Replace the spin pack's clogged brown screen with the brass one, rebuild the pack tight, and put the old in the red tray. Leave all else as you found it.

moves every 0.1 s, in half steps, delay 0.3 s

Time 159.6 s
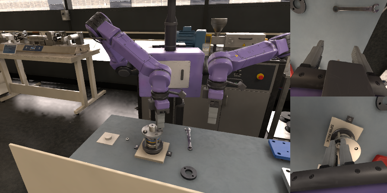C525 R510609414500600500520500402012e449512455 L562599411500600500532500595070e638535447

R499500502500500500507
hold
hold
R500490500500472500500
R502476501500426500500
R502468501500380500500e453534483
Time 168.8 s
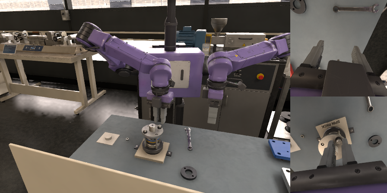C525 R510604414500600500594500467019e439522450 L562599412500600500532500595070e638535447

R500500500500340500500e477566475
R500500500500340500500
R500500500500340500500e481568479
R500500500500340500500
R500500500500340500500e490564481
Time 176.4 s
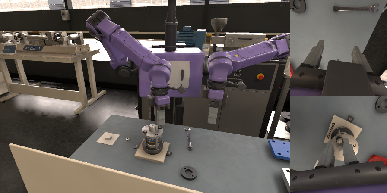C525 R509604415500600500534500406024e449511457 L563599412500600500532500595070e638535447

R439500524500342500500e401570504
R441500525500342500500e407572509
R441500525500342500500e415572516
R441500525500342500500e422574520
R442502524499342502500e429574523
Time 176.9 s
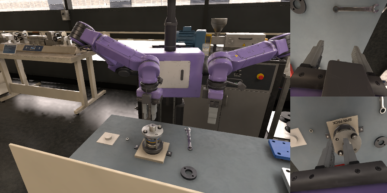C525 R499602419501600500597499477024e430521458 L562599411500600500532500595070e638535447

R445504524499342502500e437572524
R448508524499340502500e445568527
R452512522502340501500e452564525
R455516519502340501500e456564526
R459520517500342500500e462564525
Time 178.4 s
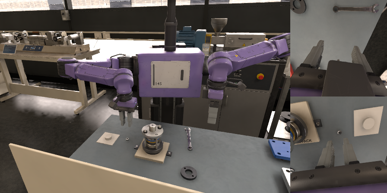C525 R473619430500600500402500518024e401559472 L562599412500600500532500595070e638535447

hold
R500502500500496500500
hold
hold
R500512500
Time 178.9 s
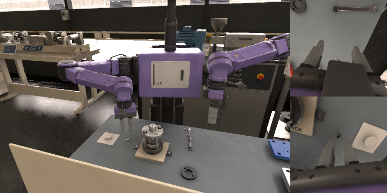C525 R472626430500600500402500481024e400563472 L562599412500600500532500595070e638535447

R500524500500498500500
R500538500
R500544500
R500546500
R500542500
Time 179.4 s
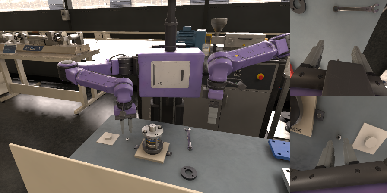C525 R473628430500600500402500480024e400564472 L562599412500600500532500595070e638535447

R502538501
R502532501
R502522501
hold
hold
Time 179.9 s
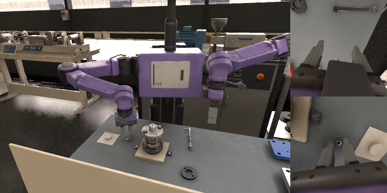C525 R473636430500600500402500480024e401566471 L562599412500600500532500595070e638535447

hold
hold
R500500500500500500476
hold
hold
hold
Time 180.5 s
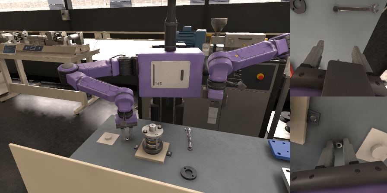C525 R473638430500600500402500479024e401567471 L562599412500600500532500595070e638535447

R500490500500498500500
R500476500e496496505
R500448500500492500500e495490509
R500420500500482500500
R500392500500472500500
R501374498500464500500
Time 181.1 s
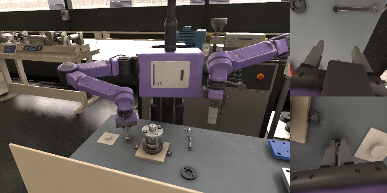C525 R473635430500600500402500478012e401566471 L562599411500600500532500595070e638535447

R509366489500454500500
R524370476500442500500
R543390453502420501500e536460434
R566420430502394501500
R583450410502376501500
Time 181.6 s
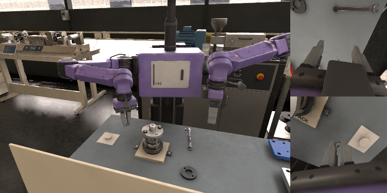C525 R473615430500600500409500459012e400561473 L562599412500600500532500595070e638535447

R594476401500370500500
R588496407498382499500e583522398
R574512424498400499500e569536420
R550524448498428499500
R528532471498458499500
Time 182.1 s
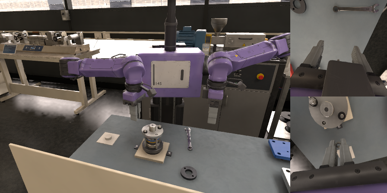C525 R486601415499600501460500408012e411555455 L562599411500600500532500595070e638535447

R510530488498480499500
hold
hold
hold
hold
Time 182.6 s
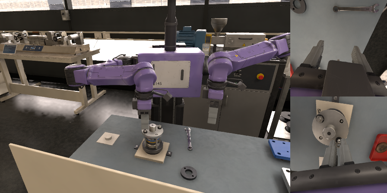C525 R495606407500600500499500400012e421561445 L562599411500600500532500595070e638535447

R500504500
R500506500
R500508500
R500508500
R500510500
R500508500
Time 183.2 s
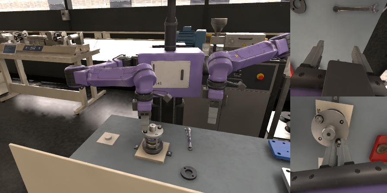C525 R495607407500600500499500400012e421562445 L562599412500600500532500595070e638535447

R500506500
hold
hold
R502502501501548498500
R502502501501596498500e500474503
R502502501500640500500
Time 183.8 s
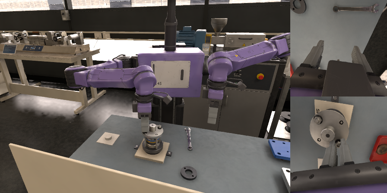C525 R495608406500600500499500400012e421563445 L562599412500600500532500595070e638535447

R502502501500654500500e500460506
R502502501500660500500
R502502501500660500500
R502502501500660500500e503452508
R502502501500660500500
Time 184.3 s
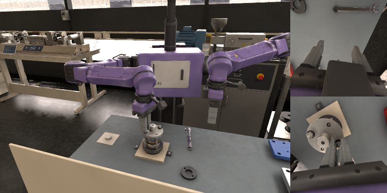C525 R495608406500600500435500424012e420557445 L562599412500600500532500595070e638535447

R502502501500660500500e506458508
R502502501500660500500
R502502501501660498500
R503502503501660498500e515450510
R503500503501660498500
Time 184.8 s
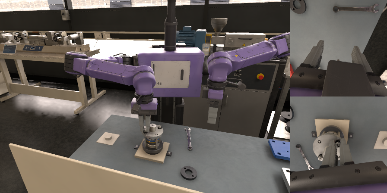C525 R494608406500600499405500532012e422546447 L562599412500600500532500595070e638535447

R503500503502660501500e516450512
R503500503503660500500
R503500503500660500500
R503500503500660500500e527444515
R503500503500660500500
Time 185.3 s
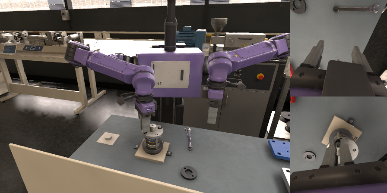C525 R494608406500600500484500599012e425536450 L562599411500600500532500595070e638535447

R502500501501660498500e534446516
R502500501501660498500
R502500501501660498500e544442520
R502500501500660500500e550442522
R502500501500660500500
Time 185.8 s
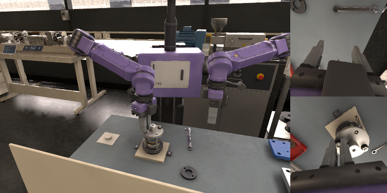C525 R494608406500600500573500569012e429527452 L562599411500600500532500595070e638535447

R502500501500660500500e561444524
R502500501500660500500
R502500501500660500500e570448526
R502500501500660500500
R502500501500652500500
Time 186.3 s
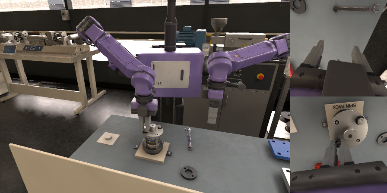C525 R495608406500600500595500468012e439515457 L562599412500600500532500595070e638535447

R502500501500612500500e558470521
R502500501500566500500
hold
hold
hold
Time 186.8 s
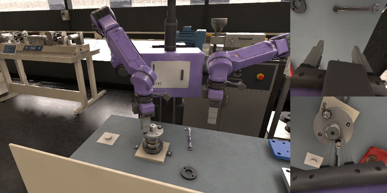C525 R495609406500600500526500403012e453506462 L562599411500600500532500595070e638535447

hold
R502498501500498500510
R502498501500498500507
hold
R500500500
R498494499500472500500
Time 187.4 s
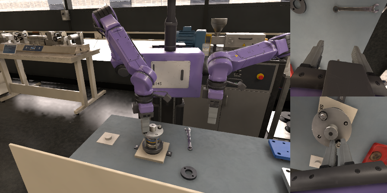C525 R495609406500600500519500402020e455505463 L562599411500600500532500595070e638535447

R500480500500426500500
R500472500500380500500e431528488
R500472500500352500500e418540482
R497482500500344500500e417550473
R498490499500342500500e426556473
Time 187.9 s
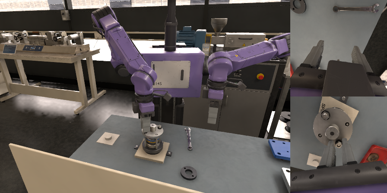C525 R495608407500600500531500405019e453506462 L563599411500600500532500595070e638535447

R498496499500342500500e436558471
R500498500500340500500
R500500500500340500500e447560473
R500500500500340500500
R500502500500342500500e459564475
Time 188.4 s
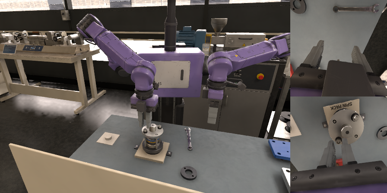C525 R495604407500600500599500489019e436517457 L562599412500600500532500595070e638535447

R498500499500342500500
R500500500500342500500e466562478
R500500500500340500500
R500500500500340500500
R500500500500340500500e478556483
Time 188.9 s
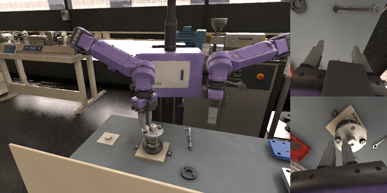C525 R495604407500600500565500576019e429527453 L562599412500600500532500595070e638535447

R500500500500340500500
R500500500500340500500
R500500500498340499500e485554487
R500500500500340500500
R500500500500342500500e488556487
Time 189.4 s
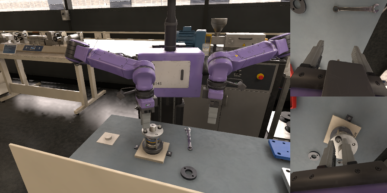C525 R495604407500600500454500589019e423539449 L562599412500600500532500595070e638535447

R498500499500342500500
R500500500500342500500
R500502500500340500500e496552489
R500502503500340500500
R500502503500340500500
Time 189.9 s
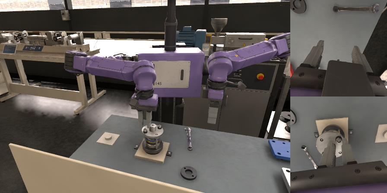C525 R495604406500600500400500501019e421549446 L562599411500600500532500595070e638535447

R500502500501340498500e499552492
R500506500501340498500
R500514500500354500500e502564491
R500526500500378500500
R500530500500414500500
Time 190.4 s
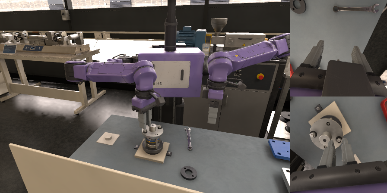C525 R495604407500600500453500412019e421559445 L562599412500600500532500595070e638535447

R500524500500452500500
hold
hold
hold
hold
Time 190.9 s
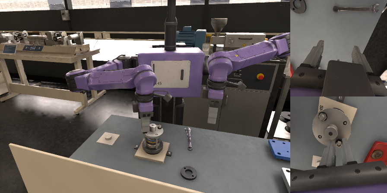C525 R495608406500600500518500402019e421568444 L562599411500600500532500595070e638535447

R500500500500500500481
hold
hold
hold
R500498500500526500500
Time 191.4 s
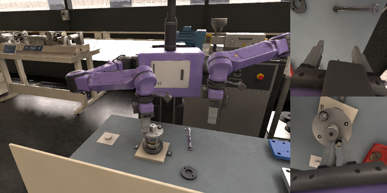C525 R495609406500600500520500402012e421568444 L562599411500600500532500595070e638535447

R500500500500574500500
R500500500500622500500e497462503
R499500502500652500500
R500500503500662500500
R500500503500664500500e495452509
R500500503500666500500
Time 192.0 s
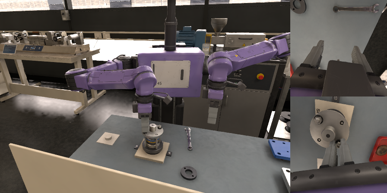C525 R495609406500600500491500400012e421565444 L562599411500600500532500595070e638535447

R500500503500666500500e502454507
R500500503500666500500
R502500504500666500500e508452507
R502500504500664500500
R502500504503664500500e509452508
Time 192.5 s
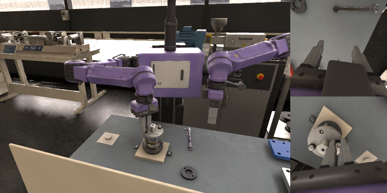C525 R495609406500600500407500463012e420555446 L562599411500600500532500595070e638535447

R502500504501664498500
R503500503501666498500e513450509
R503500503500666500500
R503500503500666500500e518450510
R503500503500666500500
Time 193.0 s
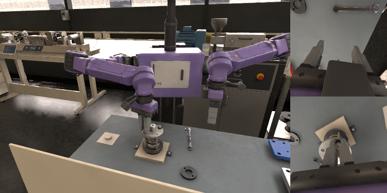C525 R494609406500600500426500568012e422546447 L562599411500600500532500595070e638535447

R503500503501666498500e522448514
R504500501501666498500
R504500501501666498500e529444515
R504500501500666500500
R503500500500666500500e537442519
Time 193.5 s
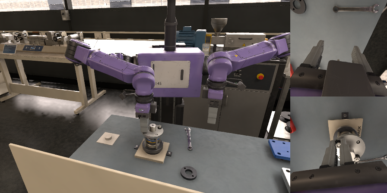C525 R494609406500600500540501592012e426533450 L562599412500600500532500595070e638535447

R503500500500664500500
R503500500500664500500e547442522
R503500500500664500500
R503500500500666500500e558442524
R501500498500666500500
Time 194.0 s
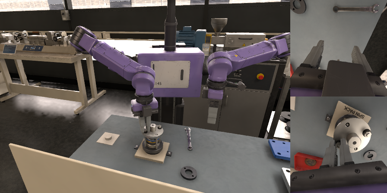C525 R494609407500600500599500515012e432523453 L562599412500600500532500595070e638535447

R500500500500666500500e570444529
R500500500500638500500
R500500500500592500500
hold
hold
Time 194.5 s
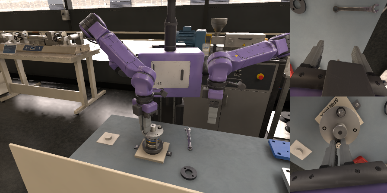C525 R495609407500600500557500418012e444512458 L562599412500600500532500595070e638535447

hold
hold
R500498500499500502510
R500498500499500502507
R500496500500492500500
